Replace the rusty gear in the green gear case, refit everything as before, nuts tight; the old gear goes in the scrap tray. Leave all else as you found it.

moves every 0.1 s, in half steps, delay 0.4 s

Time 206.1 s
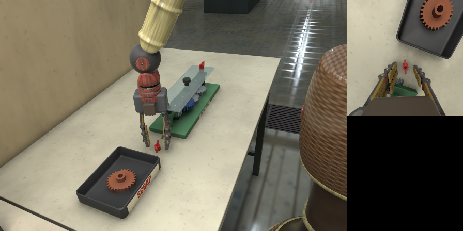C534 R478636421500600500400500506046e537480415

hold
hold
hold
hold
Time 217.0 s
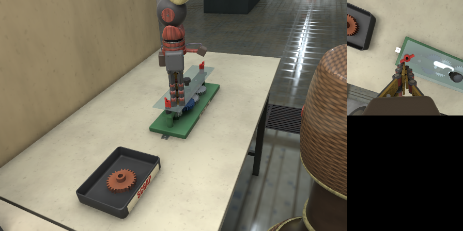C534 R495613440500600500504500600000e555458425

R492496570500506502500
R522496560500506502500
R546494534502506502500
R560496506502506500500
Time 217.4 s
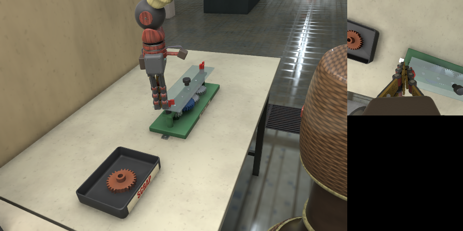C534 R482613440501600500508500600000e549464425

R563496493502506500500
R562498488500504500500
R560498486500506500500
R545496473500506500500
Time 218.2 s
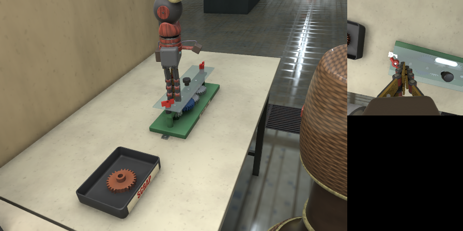C534 R495613450499600500516500599000e556459430

R430496494
R436496523498506502500
R449496549500506502500
R474494566500506502500
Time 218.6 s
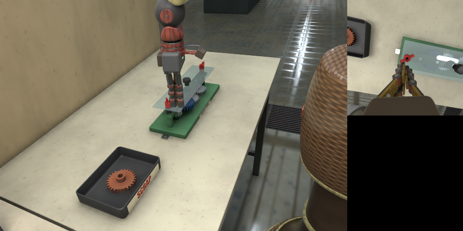C534 R494613439500600501521499598000e554458424

R503496572500506502500
R531496556500506502500
R550496525502506502500
R560496496502506500500
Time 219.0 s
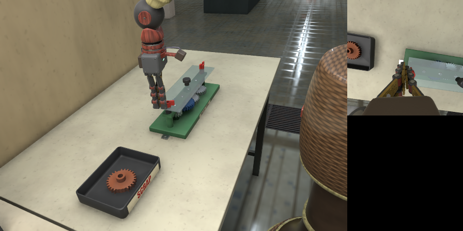C534 R481613442501600500525500597000e548464426

R562496484502506500500
R561498480500504498500
R556496477500506500500
R538498465
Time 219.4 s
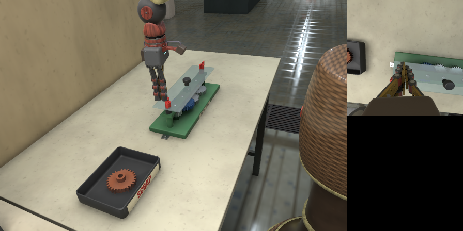C534 R484613452500600499529501596000e551463432

R511496447
R478496440
R447496450
R443496470
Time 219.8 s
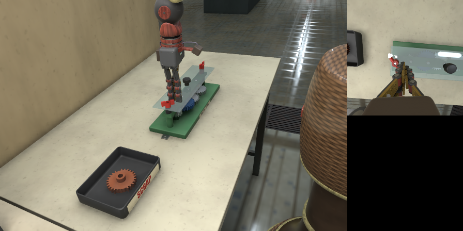C534 R496613448500600500533500595000e556458430

R454496495498500500500
R470494508
R481496512
R484496509
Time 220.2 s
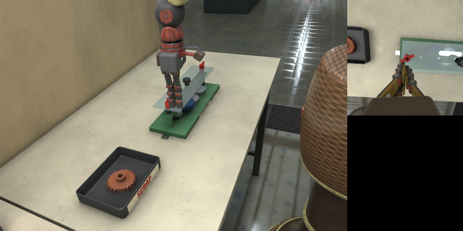C534 R494613438500600500534500594000e554459424

hold
hold
hold
hold
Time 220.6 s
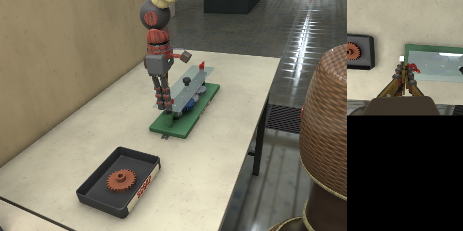C534 R486613438501600499534500594000e551462424

R490494508502514502500
R488494510502530502500
R487494512502538502500
R487494514501540504500
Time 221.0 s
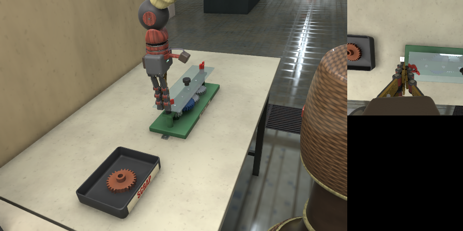C534 R486613438501600499534500594000e550463424

R487494516501542504500
R486494518501542504500
R488494520501540504500
R488494520501540504500
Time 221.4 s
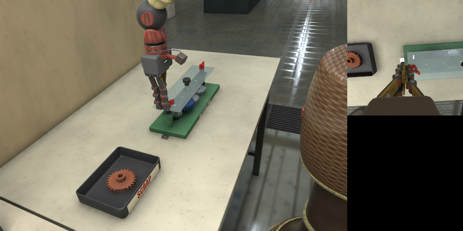C534 R485613438502600499549500587000e549463424

R489494522502540502500
R491494525504538503500
R493494525504534503500
R493494523503528505500
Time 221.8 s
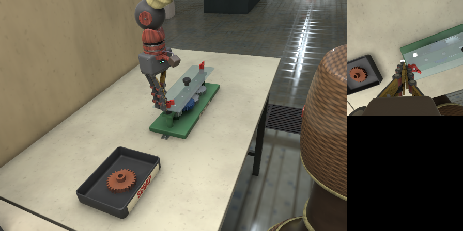C534 R483613439501600499572500569000e549464425

R495494523503516505500
hold
hold
hold
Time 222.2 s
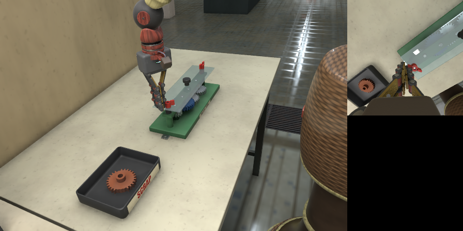C534 R482613440502600498588499548000e548464426

R497494524504512503500
R496494528504526503500
R498494530506532501500
R500494531506528501500
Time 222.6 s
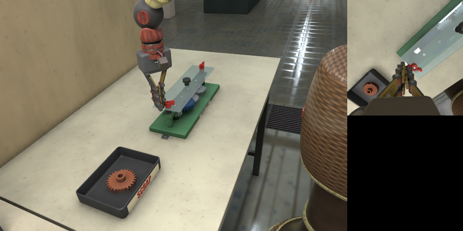C534 R482613440501600498591500541000e548464426

R501494527505516503500
hold
hold
R494490507506498501540
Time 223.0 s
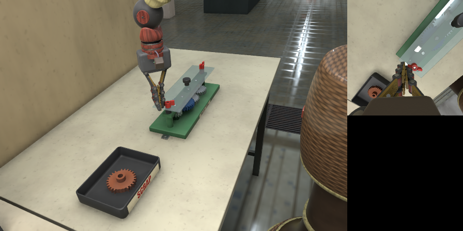C534 R481613441501600497596500527000e548465427

R489482494506498501540
R488464491506498501540
R491438496504498503540
R508410491504498503540
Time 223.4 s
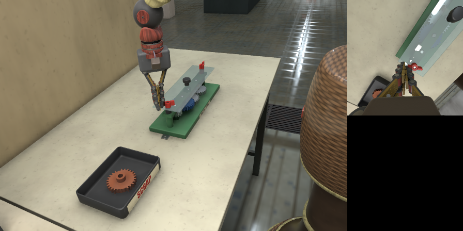C534 R481613441500600497598500519000e548464427

R527398479502498500540
R547396463502498500540
R563408452500500500540
R578428441500500498540
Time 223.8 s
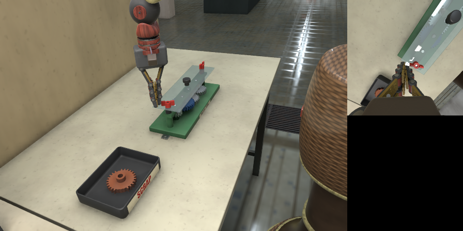C534 R479608441500600499598500519000e550461425

R585444434498500498540
R590460431498500498540
R590470433498500498540
R575478444498500498540
